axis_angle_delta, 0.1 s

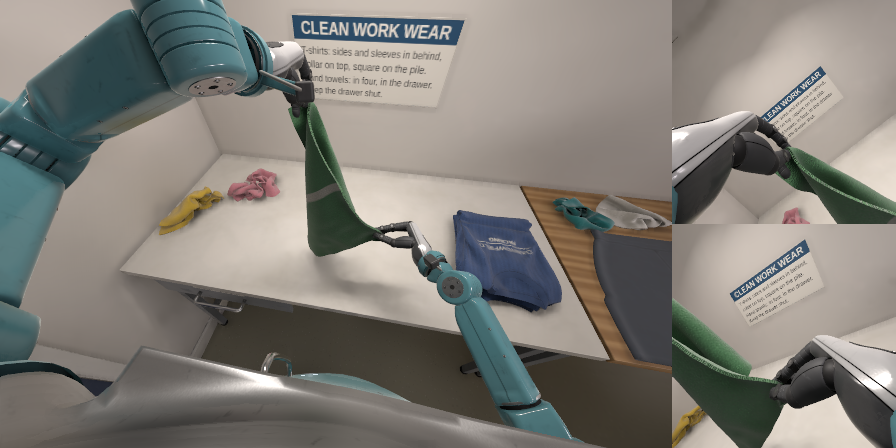R 478 -35 1066, 22 93 -31, 98 -20 8, 0, tips 15 37 125, 21 49 125, 3 48 126. L 496 145 1365, 45 -7 -89, -89 0 -45, 0, tips 16 -58 118, 22 -68 124, 5 -37 120. Base. Head 10 50. Camera 99 14 1536, 63 11 -77, 18 -98 0

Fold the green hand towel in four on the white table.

right position: 0.4 -2.6 1.9; rotation: -1.00 -0.07 0.00 7.8; thumb: 0.5 3.9 -2.1; index: -0.3 -2.5 -1.4; middle: 0.2 -1.4 -0.9
left position: 0.0 1.5 -1.3; rotation: -0.77 0.56 -0.30 3.0; thumb: 0.4 -1.8 -1.2; index: -0.1 1.9 -0.6; middle: 0.0 0.1 -0.1
base: 0.0 0.0 0.0
